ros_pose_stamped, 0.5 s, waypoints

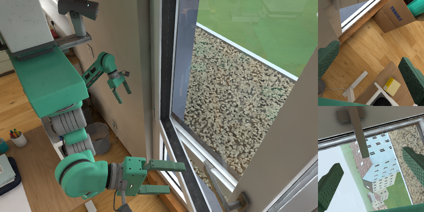R 140 -723 1633, 83 -46 -32, -31 10 -95, 104. L 360 -3 1254, 13 -48 -87, -82 -55 18, 104. Base. Camera -54 -926 2206, 41 56 -72, 81 -58 1
right_pose: {position: {x: 0.1397, y: -0.7230, z: 1.6333}, orientation: {x: -0.434, y: 0.685, z: -0.513, w: 0.281}}
right_gripper: {position: 0.1040}
left_pose: {position: {x: 0.3604, y: -0.0032, z: 1.2536}, orientation: {x: 0.863, y: -0.435, z: 0.170, w: 0.192}}
left_gripper: {position: 0.1040}
base: {forward: 0.0000, left: 0.0000, turn_left: 0.000}

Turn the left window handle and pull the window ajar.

right_pose: {position: {x: 0.1351, y: -0.7206, z: 1.6342}, orientation: {x: -0.439, y: 0.684, z: -0.509, w: 0.284}}
left_pose: {position: {x: 0.3598, y: -0.0035, z: 1.2538}, orientation: {x: 0.863, y: -0.435, z: 0.170, w: 0.192}}
base: {forward: -0.0002, left: 0.0002, turn_left: 0.000}
